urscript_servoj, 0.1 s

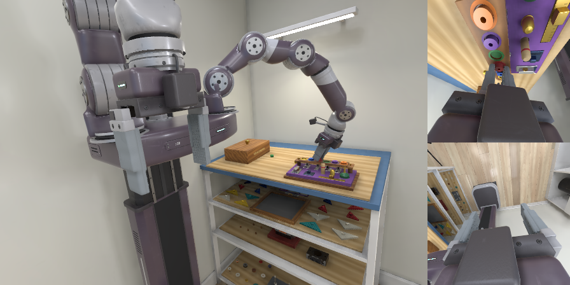R joints 12 -5 28 118 0 39 -12, 332 -246 315, 0 0 -100, 0 -100 0, 94. L joints 42 52 39 58 -32 50 -36, 304 527 87, -43 15 -89, -33 -94 0, 19. Torso joints 874. Base. Camera 551 -401 405, -66 72 -23, 75 65 -11
servoj([0.2114, -0.0855, 0.4886, 2.0624, 0.0006, 0.6773, -0.2119]) # right
rq_move(0) # right
servoj([0.7297, 0.9047, 0.6733, 1.0126, -0.5520, 0.8715, -0.6361]) # left
rq_move(203) # left
set_torso([0.874])
set_base([0.000, 0.000, 0.0000])

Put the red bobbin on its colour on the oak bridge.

servoj([0.7269, 0.9047, 0.6780, 1.0123, -0.5616, 0.8669, -0.6223]) # left
rq_move(176) # left
